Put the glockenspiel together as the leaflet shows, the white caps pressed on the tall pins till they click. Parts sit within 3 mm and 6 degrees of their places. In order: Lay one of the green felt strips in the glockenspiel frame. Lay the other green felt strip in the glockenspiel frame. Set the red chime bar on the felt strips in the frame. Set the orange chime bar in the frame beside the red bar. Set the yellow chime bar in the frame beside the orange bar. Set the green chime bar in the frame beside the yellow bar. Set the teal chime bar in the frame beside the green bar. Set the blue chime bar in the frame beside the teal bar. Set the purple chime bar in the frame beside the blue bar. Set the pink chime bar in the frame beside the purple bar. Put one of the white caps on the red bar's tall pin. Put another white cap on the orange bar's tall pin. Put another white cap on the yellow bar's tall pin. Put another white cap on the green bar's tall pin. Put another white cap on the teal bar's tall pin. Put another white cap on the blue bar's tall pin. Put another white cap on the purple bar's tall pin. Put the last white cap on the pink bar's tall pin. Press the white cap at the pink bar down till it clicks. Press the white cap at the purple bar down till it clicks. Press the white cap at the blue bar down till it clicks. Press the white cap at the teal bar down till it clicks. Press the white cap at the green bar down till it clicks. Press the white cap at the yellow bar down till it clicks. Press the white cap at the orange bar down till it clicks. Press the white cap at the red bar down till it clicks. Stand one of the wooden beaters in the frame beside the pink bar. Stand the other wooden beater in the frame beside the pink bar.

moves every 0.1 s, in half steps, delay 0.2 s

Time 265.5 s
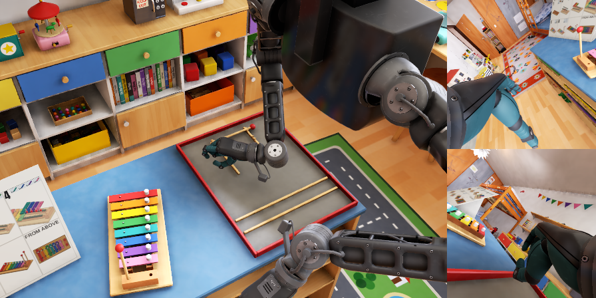C545 R496769512435573520429432517010t517529606i518565607m506544574r490541565e546708578 L521732361500600500586500550096t515512623i521394624m504394625r487393622e626653350

R534510572474528489500e528466535
R532510571474528489500e521466535
R532510571474528489500
R534510572474528489500
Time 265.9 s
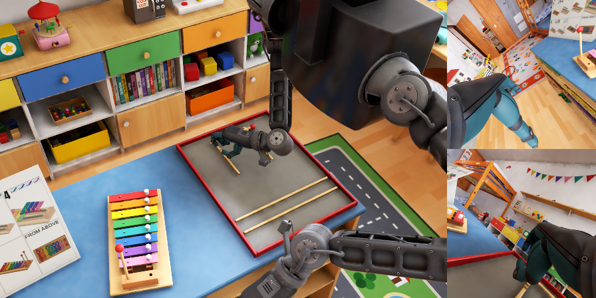C545 R502772525444581518429442540010t517529606i518565607m506544574r490541565e552702583 L521732361500600500586500550096t515512623i521394624m504394625r487393622e626653350

R534510572474528489500
R534510572474528489500e501454540
R532508571474528489500e491452541
R532508571476528489500e491450541
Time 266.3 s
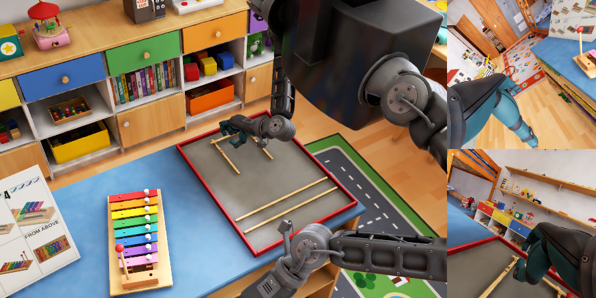C545 R510774540454588512435458564010t517529606i518565607m506544574r490541565e556694591 L521732361500600500586500550096t515512623i521394624m504394625r487393622e626653350

R534512572476528489500
R534516570476526489500e488448536
R530522564476524489500e466456534
R518532547483518493500e470480519
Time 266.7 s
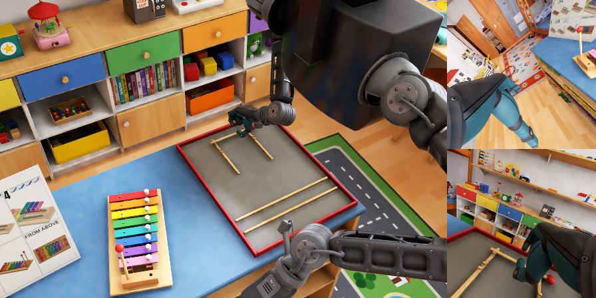C545 R518777556464593502449478583010t517529606i518565607m506544574r490541565e554680602 L521732361500600500586500550096t515512623i521394624m504394625r487393622e626653350

R509540525491510495500
R506530508497504497500
hold
R499502502
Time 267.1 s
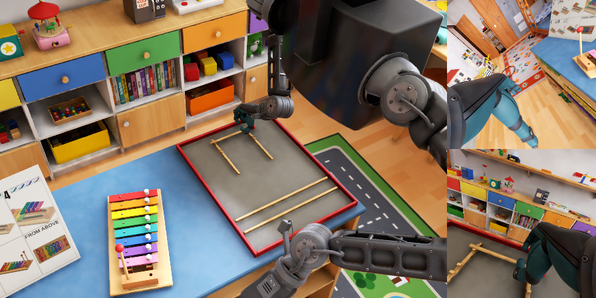C545 R521783562467594497456488589010t517529606i518565607m506544574r490541565e550678604 L521732361500600500586500550096t515512623i521394624m504394625r487393622e626653350

R500500500
hold
hold
R500500500
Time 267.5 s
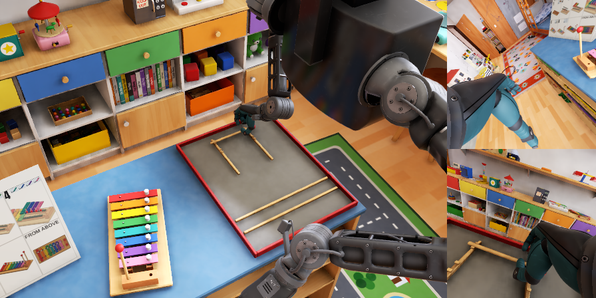C545 R521784563468595497456488589010t517529606i518565607m506544574r490541565e551679603 L521732361500600500586500550096t515512623i521394624m504394625r487393622e626653350

R505504497500502500500
R507506496
R505508497
R502510501
R499512502
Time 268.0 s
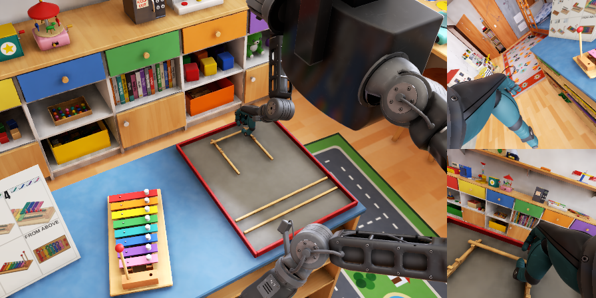C545 R522785562467595497457488589010t517529606i518565607m506544574r490541565e552680602 L521732361500600500586500550096t515512623i521394624m504394625r487393622e626653350

R500512500
R500510500
R500510500
R500510500
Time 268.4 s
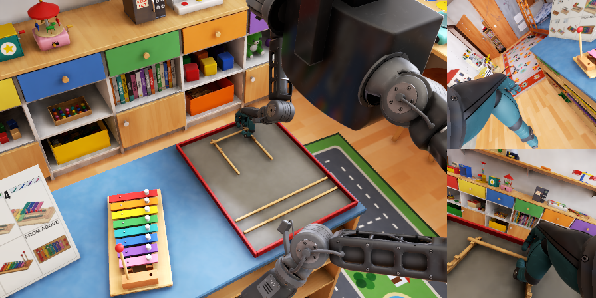C545 R522787562467595497456487589010t517529606i518565607m506544574r490541565e552681602 L521732361500600500586500550096t515512623i521394624m504394625r487393622e626653350

R501508498
hold
R500502500
hold
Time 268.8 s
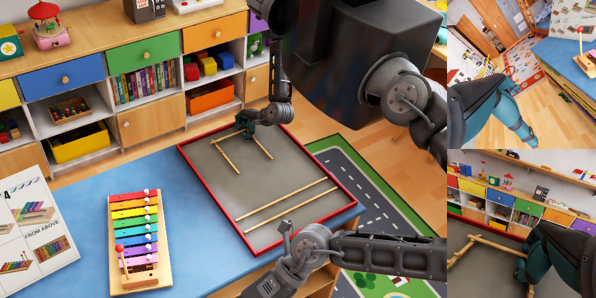C545 R522789562467595497456488589010t517529606i518565607m506544574r490541565e553682601 L521732361500600500586500550096t515512623i521394624m504394625r487393622e626653350

hold
Rt500505500i500495500
R499500502
hold
Ri501495500
Rt500501500i501495500
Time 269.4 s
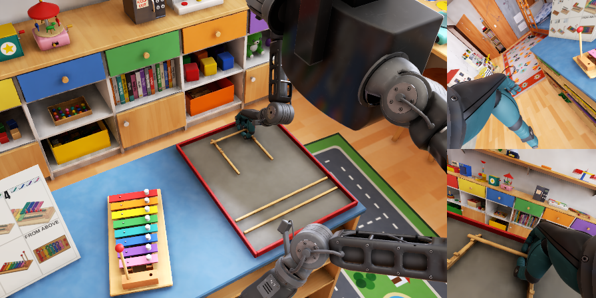C545 R522789562467595497456488589005t517533606i518561608m506544574r490541565e552682601 L521732361500600500586500550096t515512623i521394624m504394625r487393622e626653350

Rt500497500
Rt500496500i500495500
Ri500495500
Rt500501500i500499500
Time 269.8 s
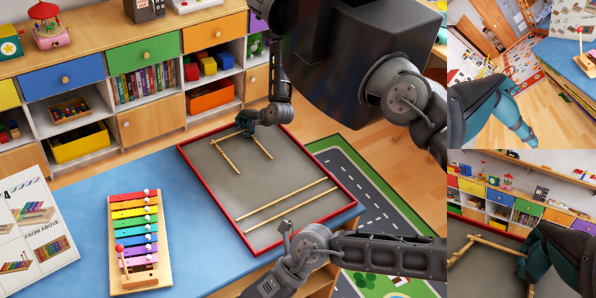C545 R522789562467595497456488589002t517533606i519556608m506544574r490541565e552682601 L521732361500600500586500550096t515512623i521394624m504394625r487393622e626653350

Rt500505499i500498498m500500499r500500499
Rt501507498i501496497m500500497r500500497
Rt501506497i501495496
Rt500505498i501494497m500500497r500500497
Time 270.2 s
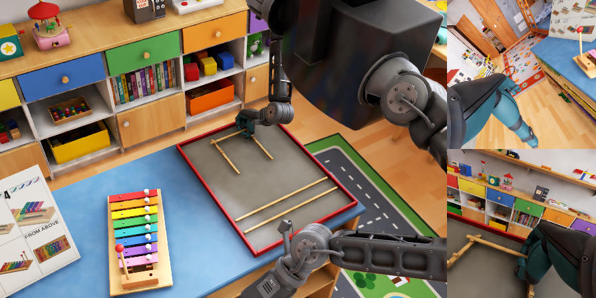C545 R522789562467595497456488589001t517534606i519554608m506544573r490541565e552682601 L521732361500600500586500550096t515512623i521394624m504394625r487393622e626653350

Rt500505498m500500497r500500497
Rm500500497
Rm500500497r500500497
Ri501494497m500500497r500501497
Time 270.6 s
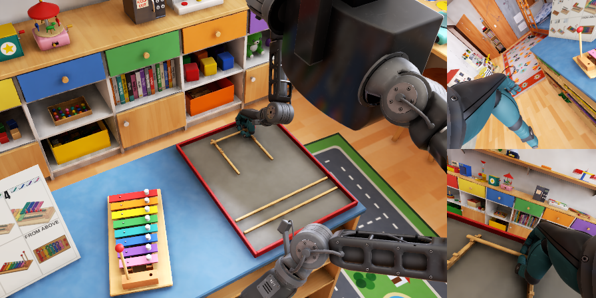C545 R522789562467595497456488589000t518536605i519554607m507544569r490541561e552682601 L521732361500600500586500550096t515512623i521394624m504394625r487393622e626653350

Rm500500497
hold
Rm500500497r500501498
hold
hold
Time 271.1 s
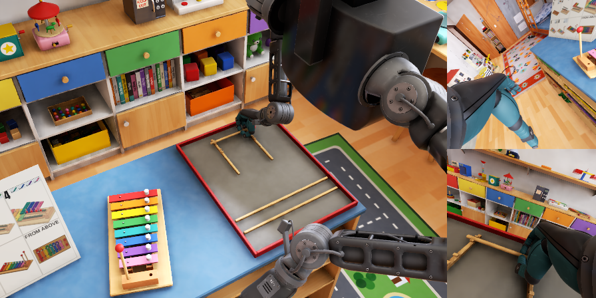C545 R522789562467595497456488589000t518536605i519554607m507544565r490542558e552682601 L521732361500600500586500550096t515512623i521394624m504394625r487393622e626653350

R501476498
R501448496502500501500
R496426491504498501500e468466526
R490418483508494502500e451472526
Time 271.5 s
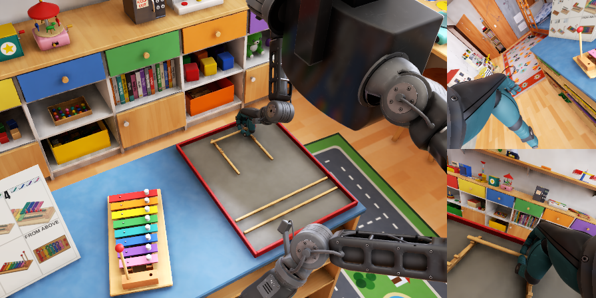C545 R522786562468595497456488589000t518536605i519553608m507544563r490543556e552681602 L521732361500600500586500550096t515512623i521394624m504394625r487393622e626653350

R481418464514486502500e464492511
R476428444520482503500e487516494
R471450425526478505500e511546474
R465470417528474504500e524564459
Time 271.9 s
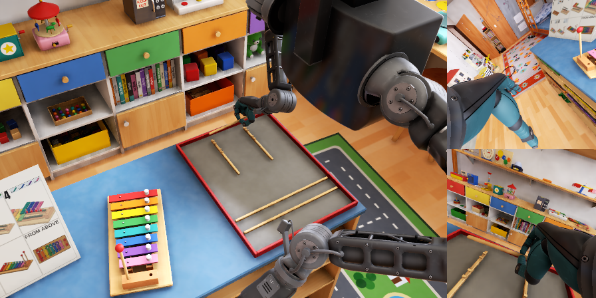C545 R519768555467594503449479584000t518536605i519553608m507544563r490543556e545677605 L521732361500600500586500550096t515512623i521394624m504394625r487393622e626653350

R464482415530474504500e526570451
R465486417528474504500e534566445
R465488417528472504500e543558442
R467490418528472504500e546552438
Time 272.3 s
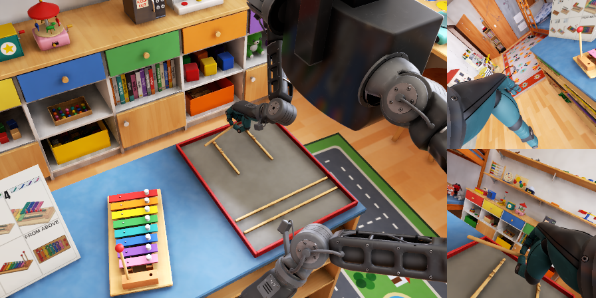C545 R512763541463592515438464569000t518536605i519553608m507544563r490543556e549687599 L521732361500600500586500550096t515512623i521394624m504394625r487393622e626653350

R465490417529472506500e543548435
R465490417528472506500e541542435
R465488417528472504500e528540437
R466488420528474504500
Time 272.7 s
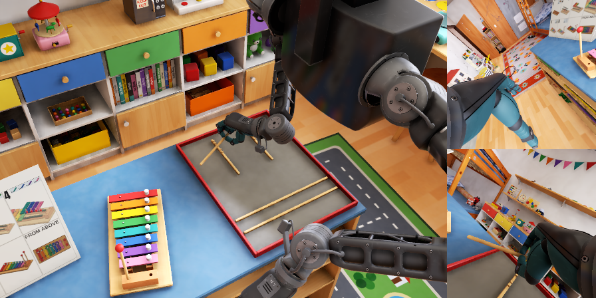C545 R504760522456586526426449544000t518536605i519553608m507544563r490543556e560701582 L521732361500600500586500550096t515512623i521394624m504394625r487393622e626653350

R464488419528474504500
R464490419528472504500
R466490420528472504500
R466490420528472504500
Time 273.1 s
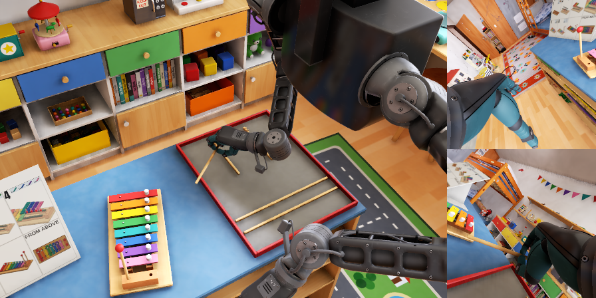C545 R496757506448578534422440518000t518536605i519553608m507544563r490543556e558709571 L521732361500600500586500550096t515512623i521394624m504394625r487393622e626653350

R466488420528472504500
R466488422528472504500
R466490422528474504500e462524458
R466490422528474504500e460522458
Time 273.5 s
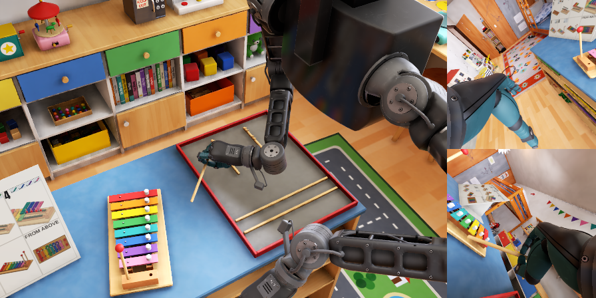C545 R489755489439569539423437490000t518536606i519553608m507544563r490543556e552715561 L521732361500600500586500550096t515512623i521394624m504394625r487393622e626653350

R466488420528472504500e461518460
R466488420527472501500e461516462
R466490422527472501500e450514463
R465490424528474504500e451512461
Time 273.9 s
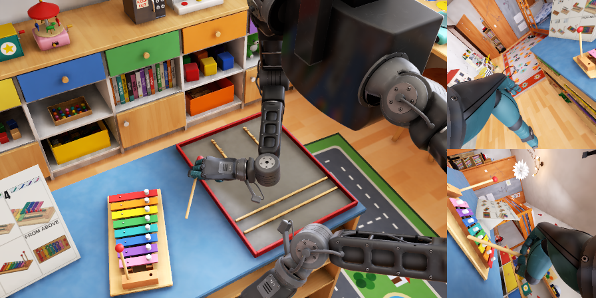C545 R483753475431560540428440466000t518536606i519553608m507544563r490543556e546719555 L521732361500600500586500550096t515512623i521394624m504394625r487393622e626653350

R465490424528474504500
R466490422528472504500
R466488422529472502500
R466488422528472504500
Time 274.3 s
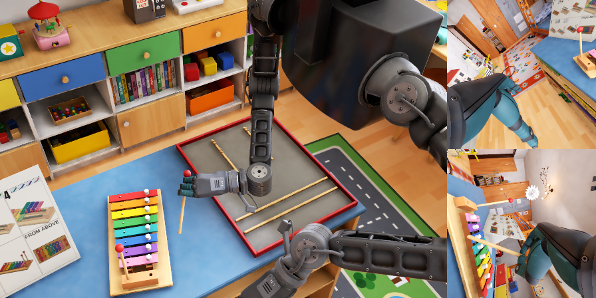C545 R475750459422551537438448442000t518536606i519553608m507544563r490543556e537721546 L521732361500600500586500550096t515512623i521394624m504394625r487393622e626653350

R466488422528472504500
R465490424528472504500e456500463
R465488424527474501500e457498461
R465488424529474502500e455494460
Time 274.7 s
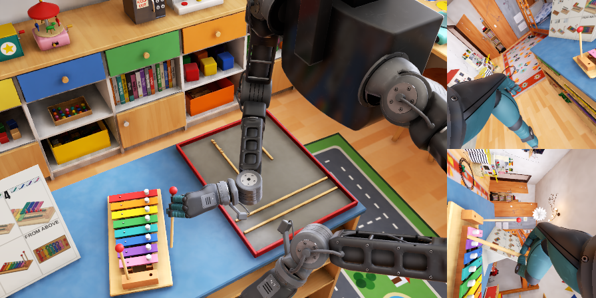C545 R467747440413540530455462419000t518536606i519553608m507544563r490543556e528722536 L521732361500600500586500550096t515512623i521394624m504394625r487393622e626653350

R466488422529472502500e440488460
R465488424528472504500e420482461
R463490425526474503500e409474460
R466496430526476503500e414468459
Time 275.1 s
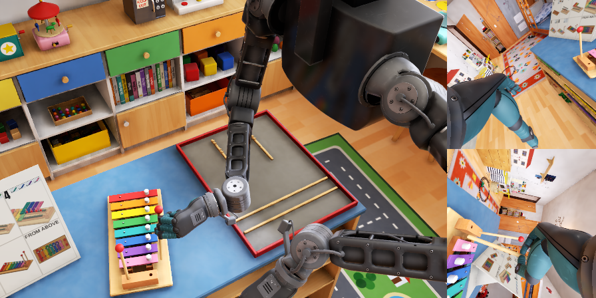C545 R460745424408533520472480406000t518536606i519553608m507544563r490543556e515720527 L521732361500600500586500550096t515512623i521394624m504394625r487393622e626653350

R475514449518482501500e434470467
R485530471513488499500e456478477
R494528490e478488490
hold
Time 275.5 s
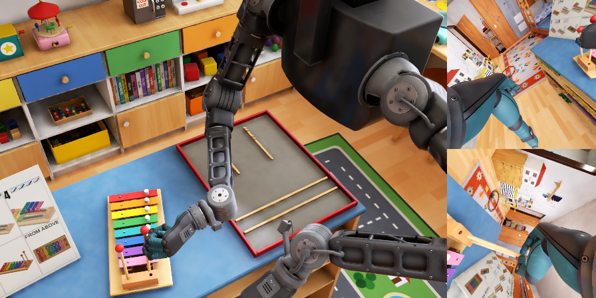C545 R454747413405529512485493401000t518536606i519553608m507544563r490543556e502714519 L521732361500600500586500550096t515512623i521394624m504394625r487393622e626653350

hold
hold
hold
R504500499e492496498
Re487492496
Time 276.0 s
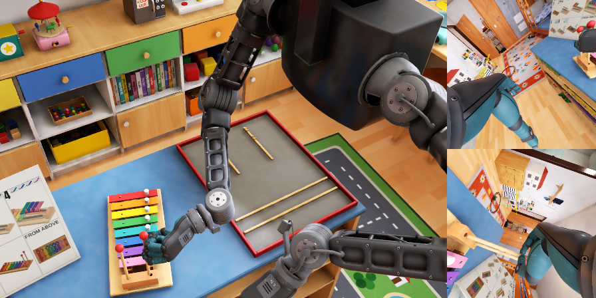C545 R454748412405529511486494401000t518536606i519553608m507544563r490543556e501714519 L521732361500600500586500550096t515512623i521394624m504394625r487393622e626653350

R502502499
R500506500e490494497
R502506499
R500504500
